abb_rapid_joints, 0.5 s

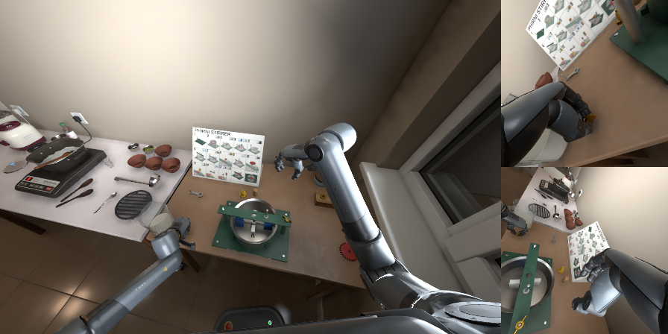R joints 16 23 -8 124 40 -94 -7, 531 -169 349, 1 0 -100, 76 65 1, 44, tips 17 16 124, 26 77 125, 6 77 125, -13 40 67. L joints -3 41 -42 90 -15 -37 58, 478 277 18, 7 16 -98, -100 8 -6, 10, tips 17 -33 124, 25 -60 125, 6 -58 125, -13 -40 60. Torso joints 803. Base. Head -4 46. Camera 130 -6 799, 69 -5 -72, -7 -100 0
T_ROB_R: MoveAbsJ [16.4,23.1,-8.2,123.7,39.8,-94.5,-6.6], vmax, fine, tool0;
T_ROB_R: g_MoveTo 43.8;
T_ROB_R: Set_thumb [16.7,16.5,123.8];
T_ROB_R: Set_index [26.3,76.7,124.6];
T_ROB_R: Set_middle [5.6,76.7,124.9];
T_ROB_R: Set_ring [-13.1,40.3,66.9];
T_ROB_L: MoveAbsJ [-3.3,40.7,-42.1,89.9,-15.4,-37.4,58.4], vmax, fine, tool0;
T_ROB_L: g_MoveTo 9.9;
T_ROB_L: Set_thumb [16.8,-32.7,123.7];
T_ROB_L: Set_index [24.7,-59.8,124.6];
T_ROB_L: Set_middle [5.6,-58.2,124.8];
T_ROB_L: Set_ring [-13.3,-40.4,60.2];
Set_torso [802.9];
Set_base [0.0,0.0,0.0];
Set_head [-4.1,46.0];

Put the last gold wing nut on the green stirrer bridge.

T_ROB_R: MoveAbsJ [16.3,23.1,-8.2,123.7,39.8,-94.5,-6.7], vmax, fine, tool0;
T_ROB_R: g_MoveTo 43.9;
T_ROB_R: Set_thumb [16.8,16.3,123.8];
T_ROB_R: Set_index [25.8,76.8,124.6];
T_ROB_R: Set_ring [-13.2,40.2,66.6];
T_ROB_L: MoveAbsJ [-3.4,43.6,-41.8,99.2,-11.2,-44.4,55.7], vmax, fine, tool0;
T_ROB_L: g_MoveTo 0.0;
T_ROB_L: Set_thumb [17.0,-39.9,121.7];
T_ROB_L: Set_index [24.8,-57.4,124.4];
T_ROB_L: Set_middle [5.6,-54.8,123.6];
T_ROB_L: Set_ring [-13.2,-41.4,57.6];
